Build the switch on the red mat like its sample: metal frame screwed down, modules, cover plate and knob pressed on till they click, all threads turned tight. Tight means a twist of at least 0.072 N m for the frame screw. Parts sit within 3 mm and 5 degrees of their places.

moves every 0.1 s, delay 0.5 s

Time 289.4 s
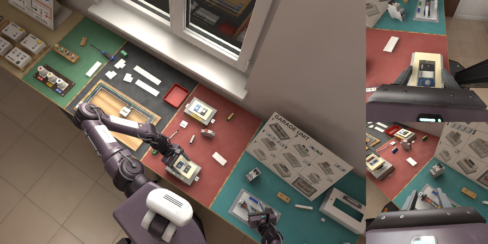C568 R583838284492571570599500512050e582761166 L504859332556573461443500418075e406760359

L499504499
L499504499
L499505500
L499505500
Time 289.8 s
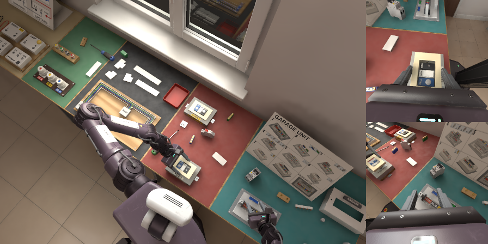C568 R583838284492571570599500512050e582761166 L504861332556573461444500417075e406761360

L499504499
L500504499
L500504499
L499504499
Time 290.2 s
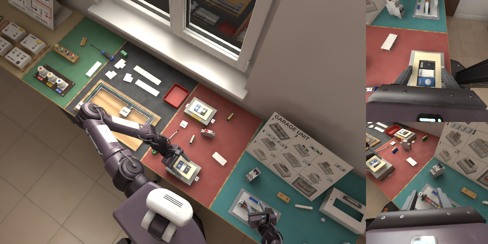C568 R583838284492571570599500512050e582761166 L504863332556573461443500418075e407762360

L499499499
hold
hold
L500500500
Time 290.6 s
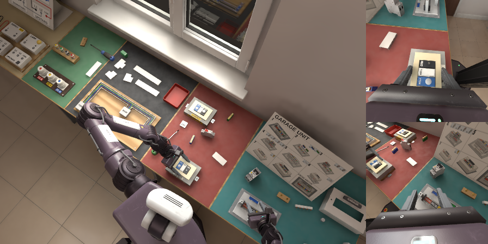C568 R583838284492571570599500512050e582761166 L504865332556573461443500418075e408763361

hold
hold
hold
L499502499
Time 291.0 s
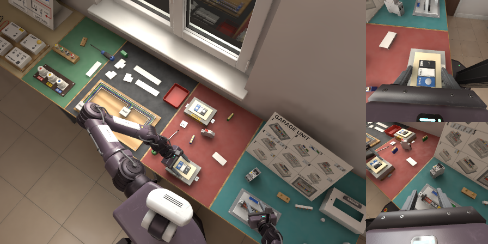C568 R583838284492571570599500512050e582761166 L504865332556573461443500418075e408763361

L499505499
L499508499
L499511500
L499513500
L499515500
L500515499
L499516499
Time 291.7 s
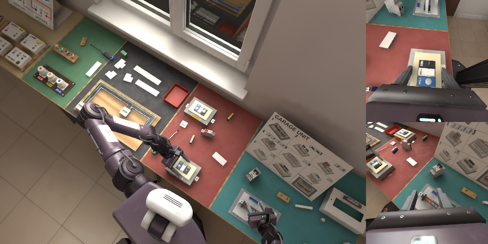C568 R583838284492571570599500512050e582761166 L504865332556573461443500418075e408763361

hold
hold
L499505499
L499497499502500503517
